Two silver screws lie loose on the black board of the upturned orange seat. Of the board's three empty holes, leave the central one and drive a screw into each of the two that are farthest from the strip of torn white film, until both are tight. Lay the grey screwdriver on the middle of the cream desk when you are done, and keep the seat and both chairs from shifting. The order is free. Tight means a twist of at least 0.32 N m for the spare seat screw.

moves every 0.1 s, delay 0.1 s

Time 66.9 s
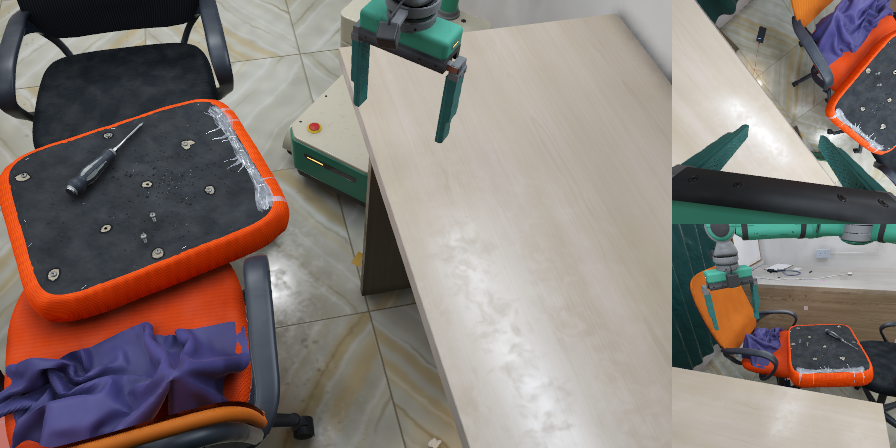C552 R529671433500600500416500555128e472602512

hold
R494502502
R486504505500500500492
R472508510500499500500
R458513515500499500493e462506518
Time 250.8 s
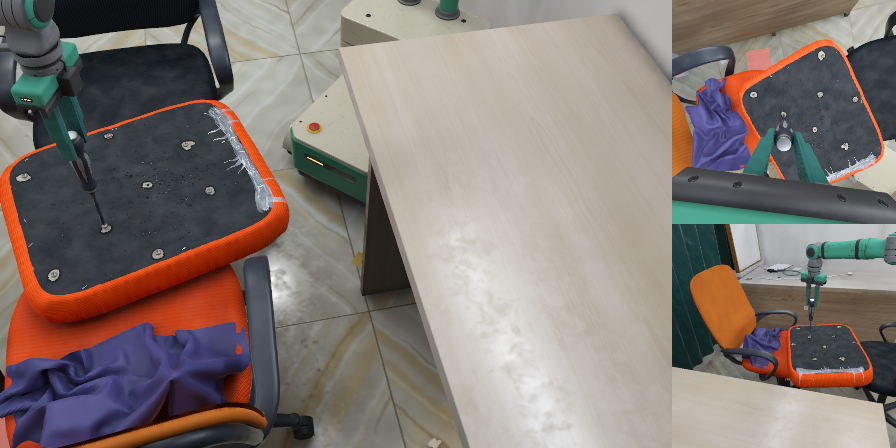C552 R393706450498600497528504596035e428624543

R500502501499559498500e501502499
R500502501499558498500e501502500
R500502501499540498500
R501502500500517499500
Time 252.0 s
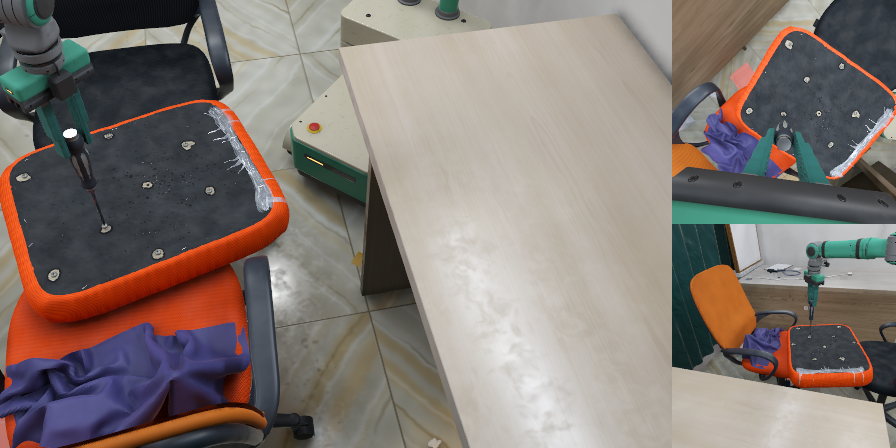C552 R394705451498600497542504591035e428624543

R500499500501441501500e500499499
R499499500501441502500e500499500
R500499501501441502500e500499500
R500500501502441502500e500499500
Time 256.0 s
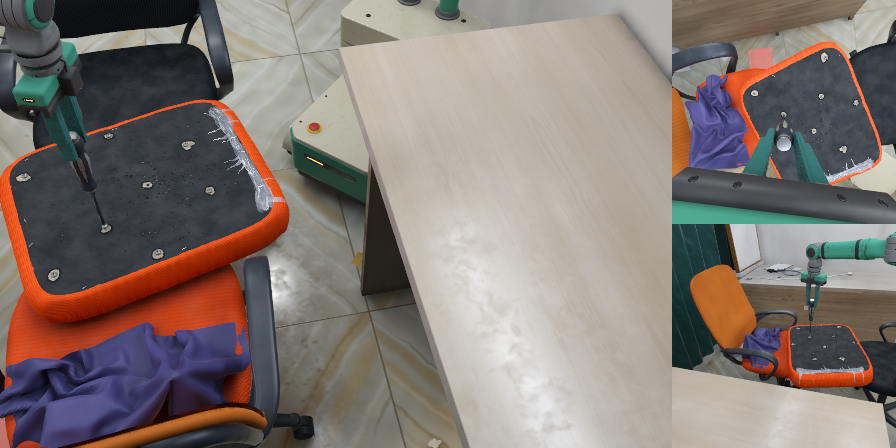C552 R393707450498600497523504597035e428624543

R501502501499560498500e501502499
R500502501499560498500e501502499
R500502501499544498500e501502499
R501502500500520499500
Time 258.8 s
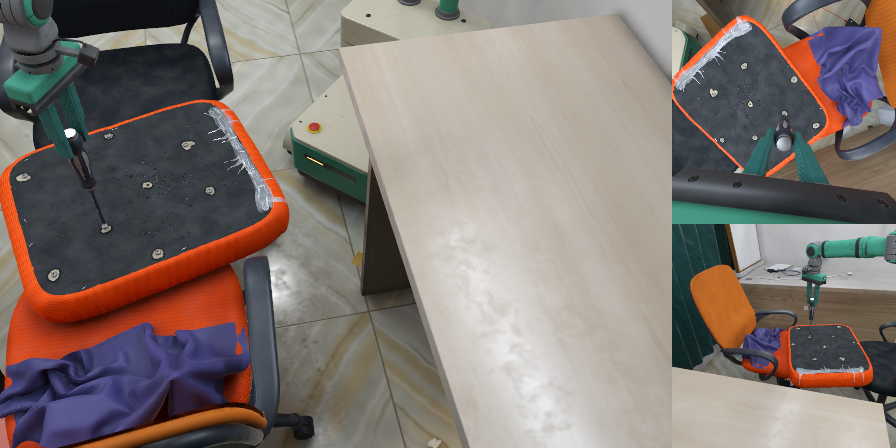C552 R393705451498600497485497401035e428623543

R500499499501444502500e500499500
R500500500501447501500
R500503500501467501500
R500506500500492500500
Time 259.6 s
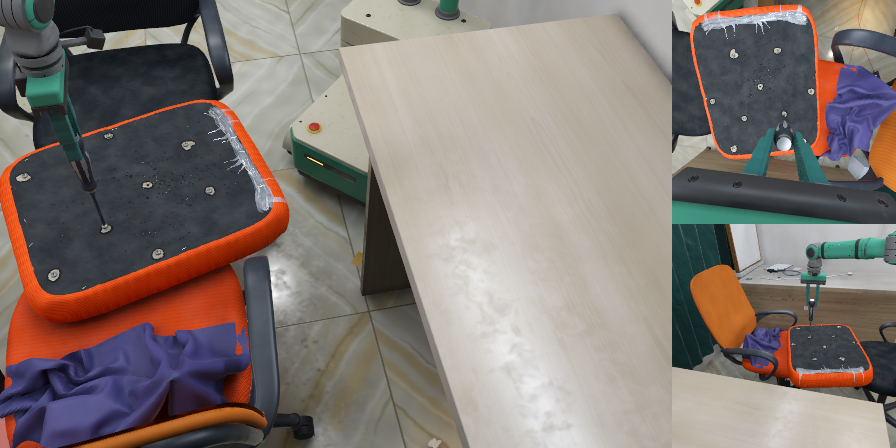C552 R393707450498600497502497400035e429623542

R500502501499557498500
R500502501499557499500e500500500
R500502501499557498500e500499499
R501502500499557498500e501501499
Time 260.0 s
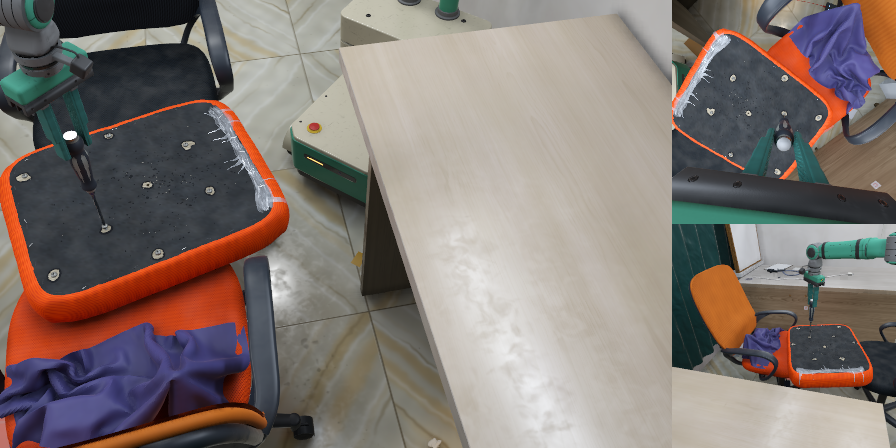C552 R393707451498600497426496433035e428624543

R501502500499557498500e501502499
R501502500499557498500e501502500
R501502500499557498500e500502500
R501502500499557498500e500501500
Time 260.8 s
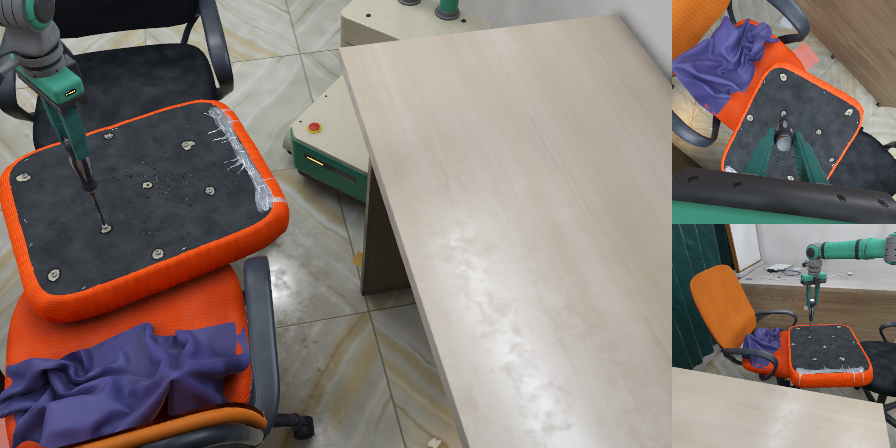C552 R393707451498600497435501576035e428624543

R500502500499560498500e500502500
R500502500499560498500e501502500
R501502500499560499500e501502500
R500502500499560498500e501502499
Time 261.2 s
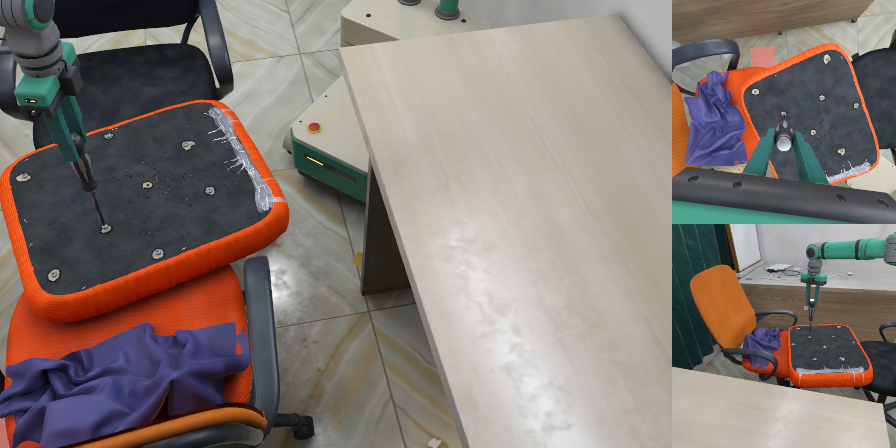C552 R393707450498600497519503598035e429624543

R500502501499560498500e501502499
R500502501499560498500e501502499
R500502501499548499500e501502499
R500502501500525499500
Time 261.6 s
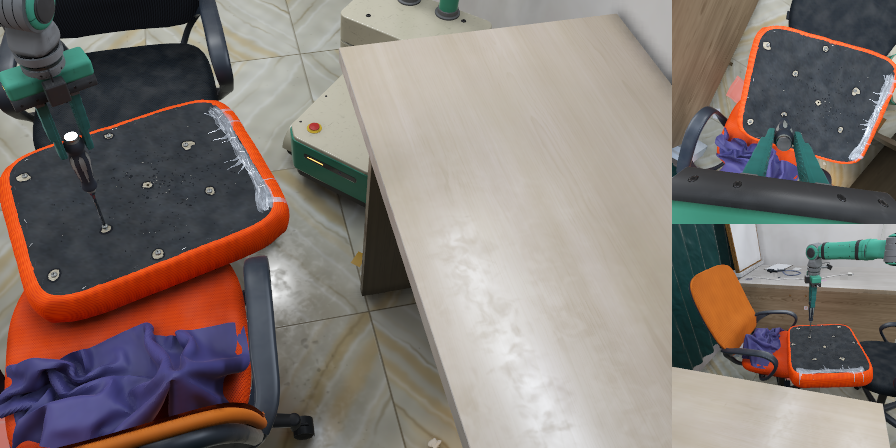C552 R393707450498600497590503543035e429625543

hold
hold
R501498500501476501500
R501495501502451501500
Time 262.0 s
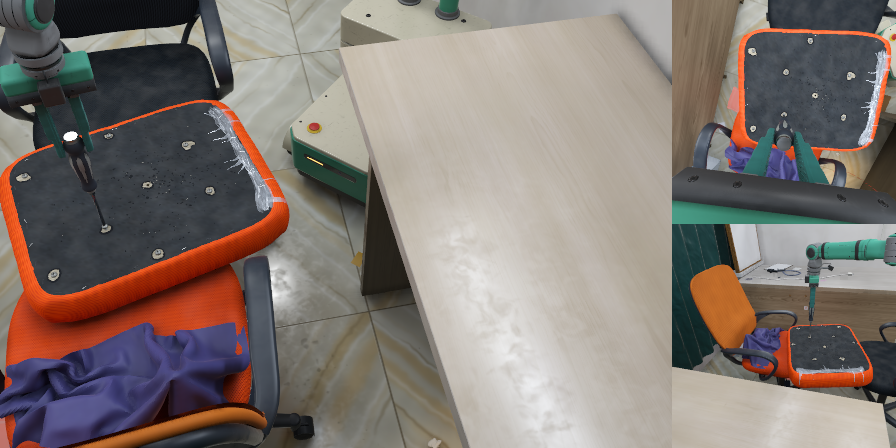C552 R393707450498600497587504549035e428625543

R501495501502441501500e500495500
R500497500501441502500e499495501
R499499500501441502500e499498501
R500500501501441501500e500499500
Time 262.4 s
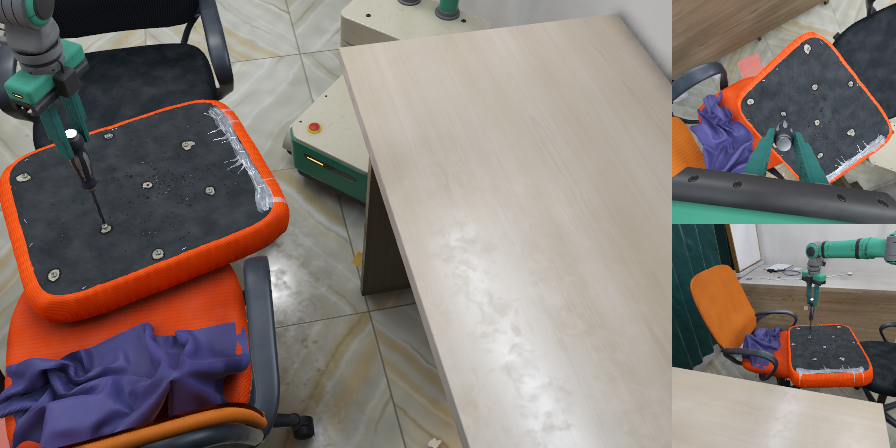C552 R393705451498600497516503599035e428624543

R500500501502441501500e500499500
R500499500501441502500e500499500
R500499500501441502500e500499500
R499499500501441502500e500499500
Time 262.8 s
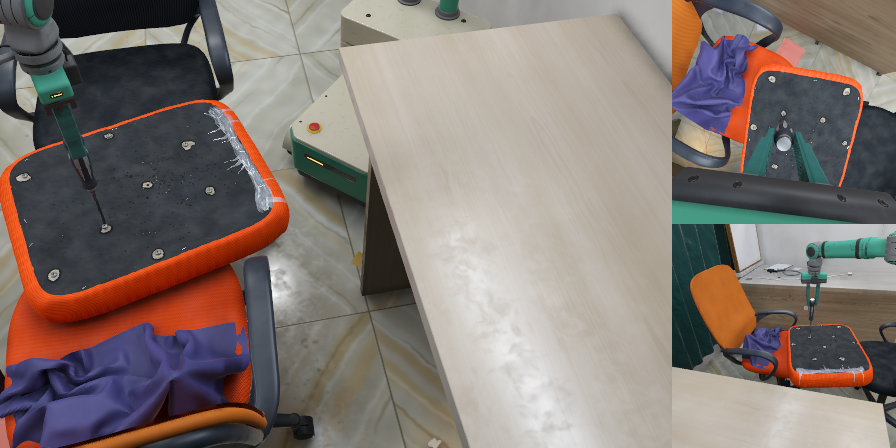C552 R393706451498600497442501582035e428624543

R500499500501442502500e500499500
R500499500501443502500e500499500
R499499500501443502500e500499499
R499500500501443502500e501499499
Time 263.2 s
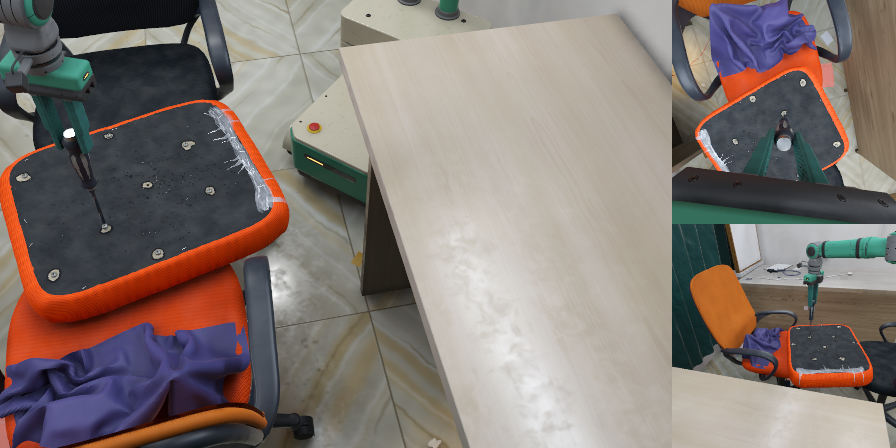C552 R393705451498600497400498509035e428623543

R500500500501444502500e501499499
R500499500501444502500e500499499
R500499499501444502500e500499499
R500499499501444502500e501500499
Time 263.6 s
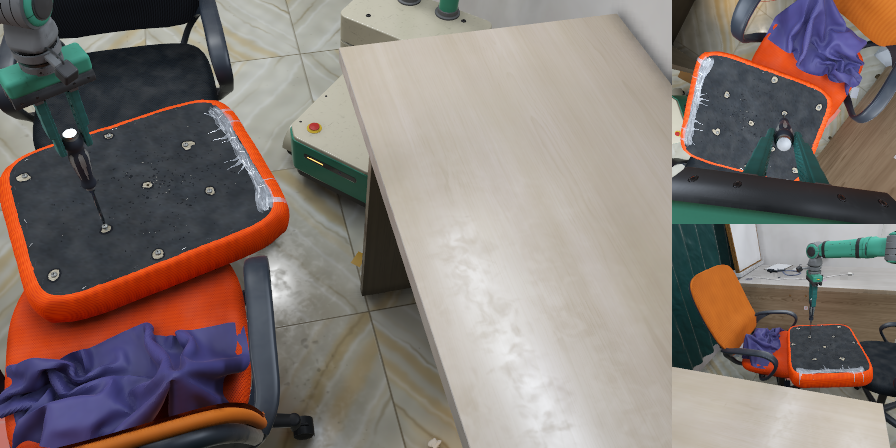C552 R393706451498600497435497424035e428623543

R500499499501443502500
R500499500501443502500
R500500500501444502500e500498500
R500500500501444501500e501497499
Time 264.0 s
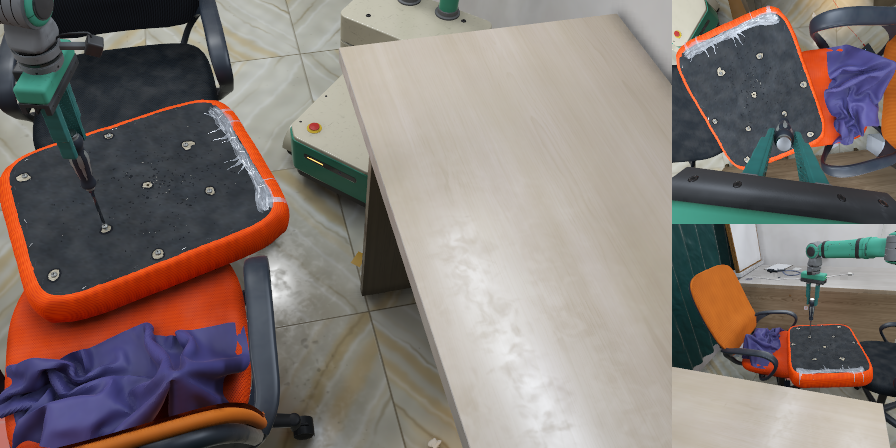C552 R393706451498600497515498401035e428623543

R500501499501454501500e501499499
R500504500500476501500
R500505500500504500500
R499503500499532499500
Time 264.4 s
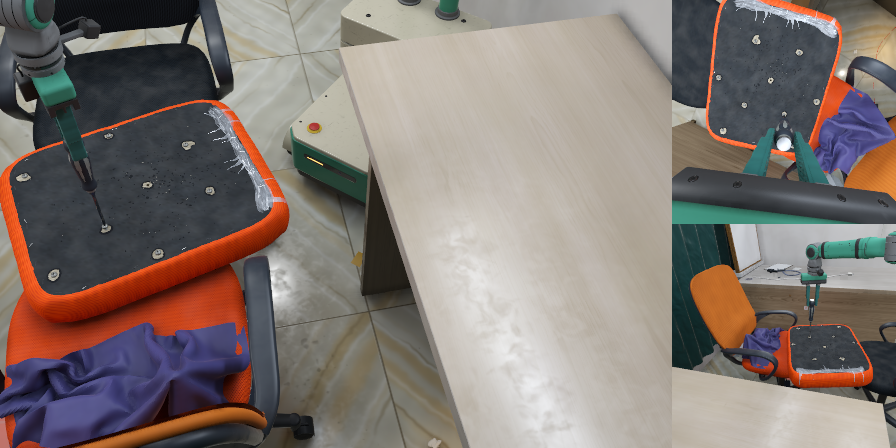C552 R393707451498600497549498413035e429623542

R500502500499550499500
R500502501499557498500e500500500
R500502501499557498500e500499500
R500502501499557498500e500501500
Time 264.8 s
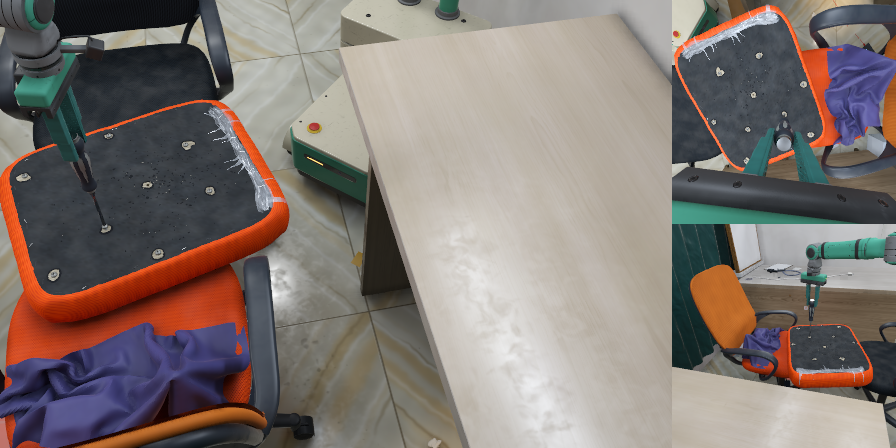C552 R393707451498600497473497404035e429624542

R500502501499557498500e500502500
R500502501499557498500e500501500
R501502501499557499500e500501500
R501502500499557499500e501502499
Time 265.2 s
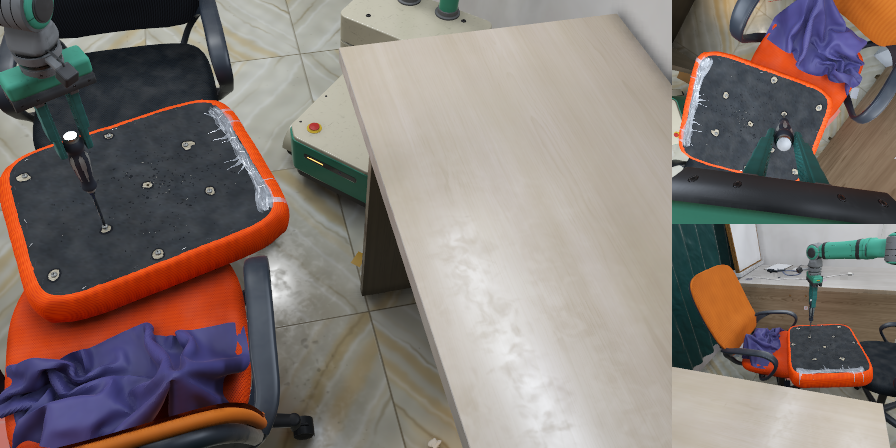C552 R393707451498600497410497457035e428624543

R500502500499557498500e501502499
R500502501499557498500e501501499
R501502501499557498500e501501500
R501502500499558498500e501502499
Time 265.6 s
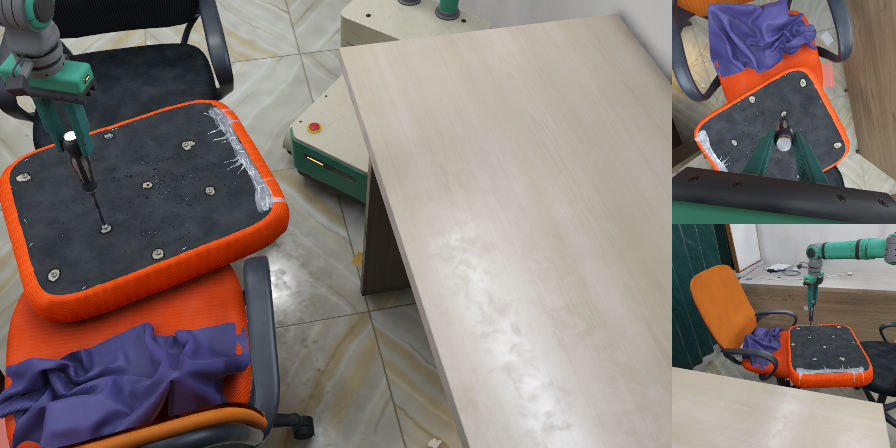C552 R393707451498600497405499530035e428624543

R501502500499559498500e502502498
R501502500499559498500e502502498
R501502500499559498500e501502499
R501502500499559498500e502502499
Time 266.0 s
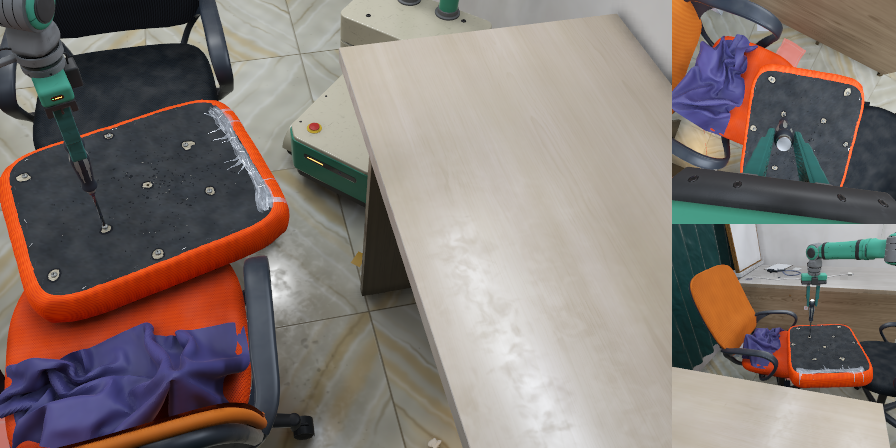C552 R393707451498600497462502592035e428624543

R501502500499560498500e502502498
R500502500499560498500e502502498
R500502501499560498500e501502499
R500502501499560498500e501502499
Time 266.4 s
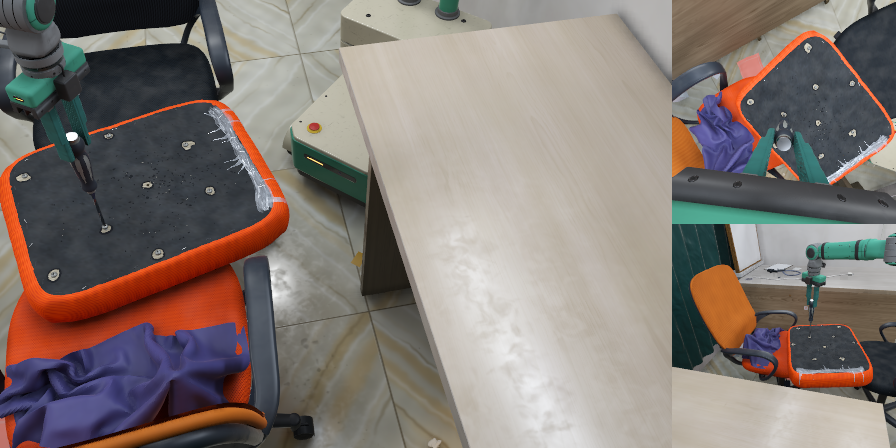C552 R393707450498600497558504582035e429625543

R500502501499558498500e501502499
R501502500500539499500
R501502500500516499500
hold
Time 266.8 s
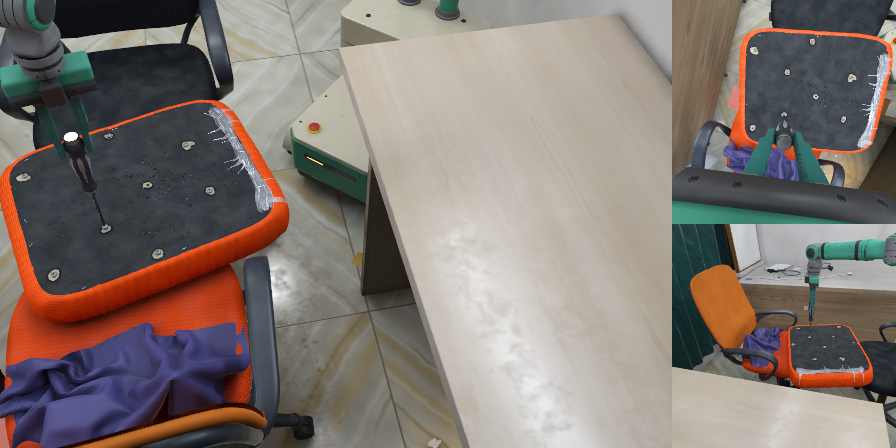C552 R393707450498600497593503537035e429625542

hold
R501498501501475500500
R501495501501450501500
R501495501501441502500e499495500
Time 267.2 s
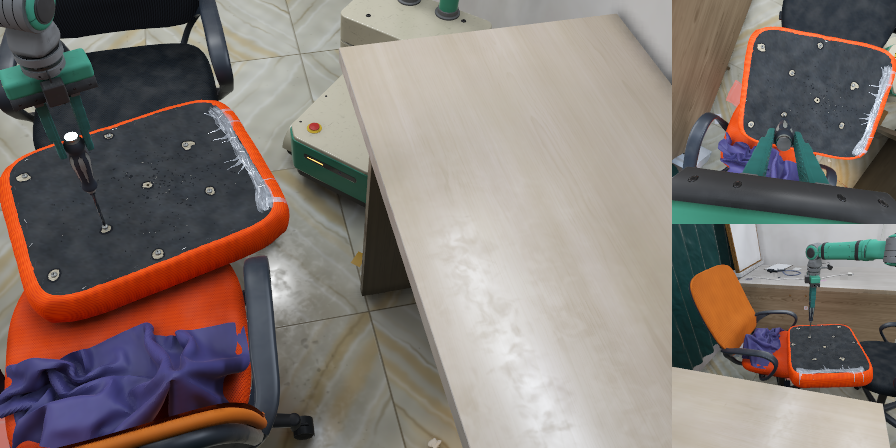C552 R393707450498600497581503559035e429625543

R500498500502441502500e500495499
R500499500502441502500e501497498
R500500501502441501500e500499500
R500499501501441501500e499499501
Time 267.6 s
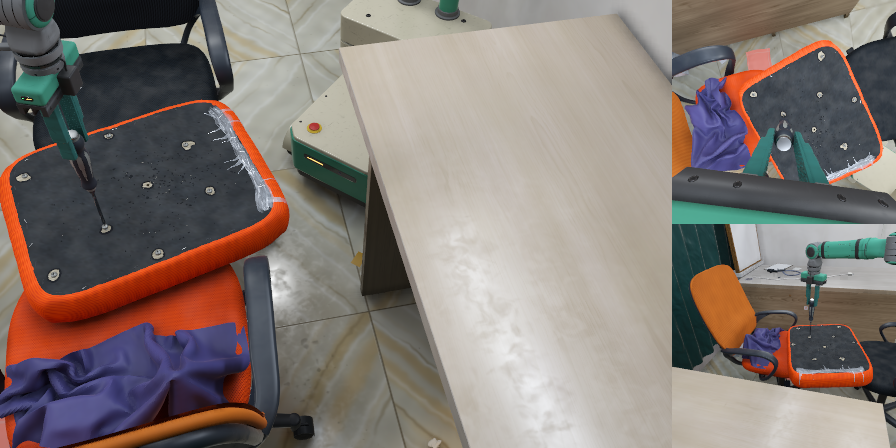C552 R393706451498600497494503600035e428624543

R500499500501441502500e499499501
R500499500501441502500e500499500
R499499500502441502500e501499499
R499499500501442502500e500499499
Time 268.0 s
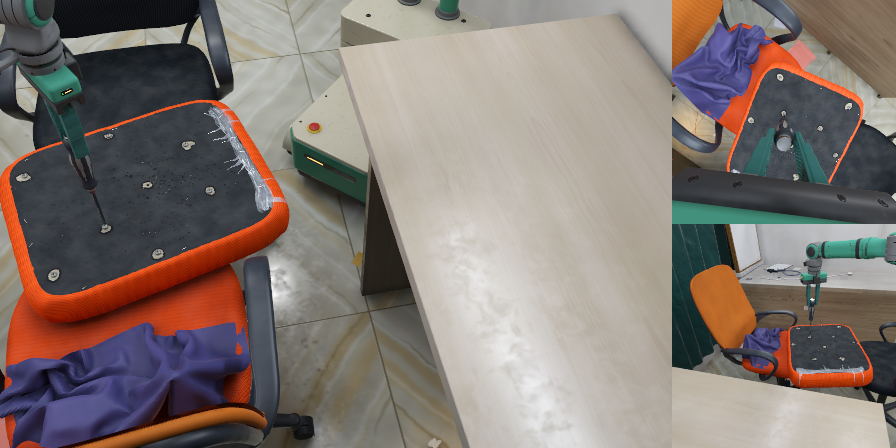C552 R393706451498600497419500558035e428624543

R500500500501443502500e500499500
R500500500501444502500e500499500
R500499500501444502500e500499499
R499499500501444502500e500499499
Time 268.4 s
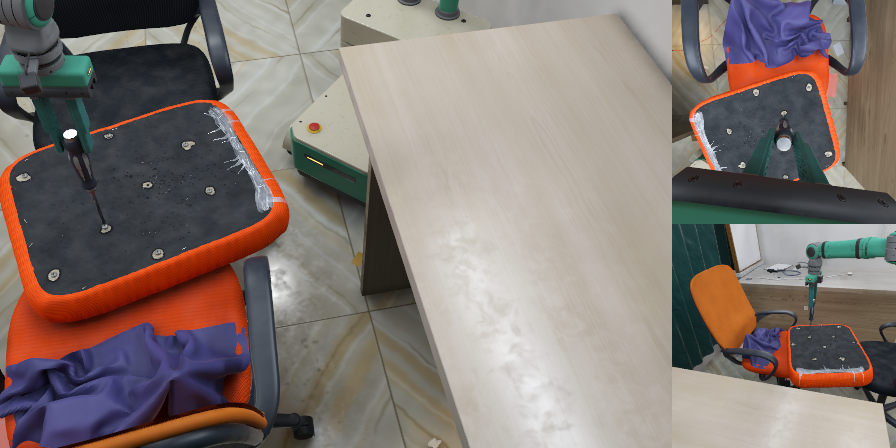C552 R393706451498600497403497477035e428623543

R499499500501443502500e501499499
R500499499501443502500e501500499
R500499499501444502500e501500499
R500500500501444502500e500499499
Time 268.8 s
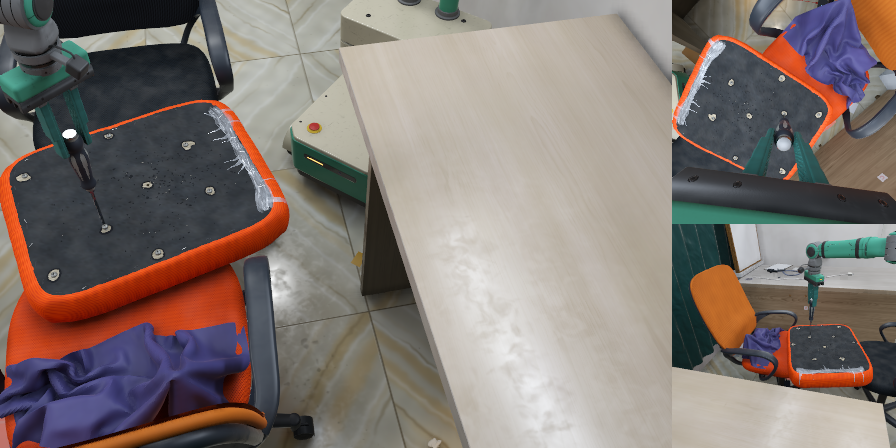C552 R393706451498600497453496412035e428623543

R500500500501444502500e500499500
R500499500501444501500e500499500
R500499499501443501500e501499499
R500501499501454502500
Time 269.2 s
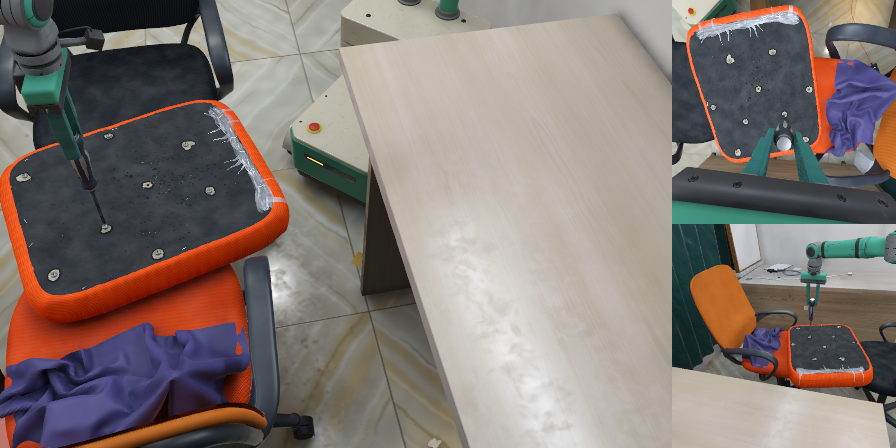C552 R393706450498600497535498406035e429623542

R500504500500477501500
R500505500500504500500
R500503500499532499500
R500502500499550498500
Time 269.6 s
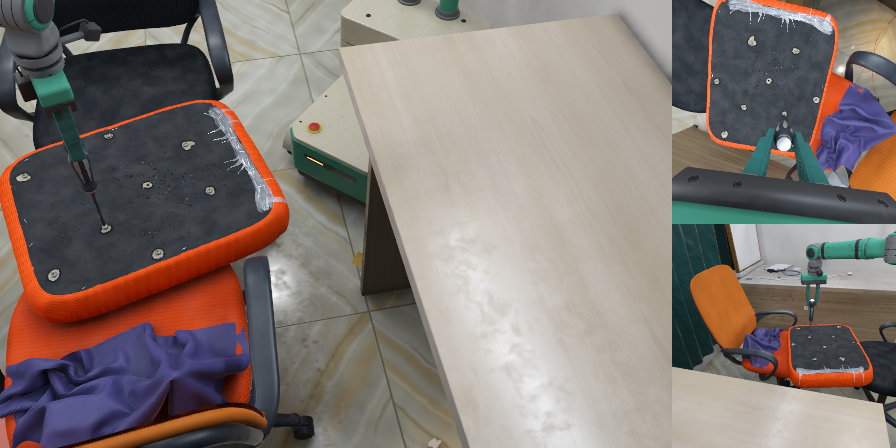C552 R393707450497600497534498406035e429624542

R499502501498556498500e500500501
R500502501499557498500e499499501
R500502501499557498500e499500501
R500502501499557498500e500501501
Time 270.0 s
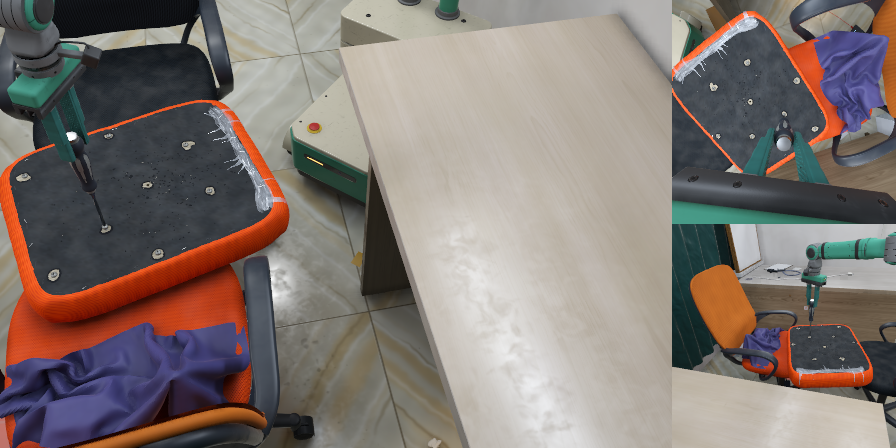C552 R393707451498600497453496412035e429624543

R501502501499557498500e500502500
R501502500499557499500e500502500
R501502500499557498500e501501500
R500502501499557498500e501501499
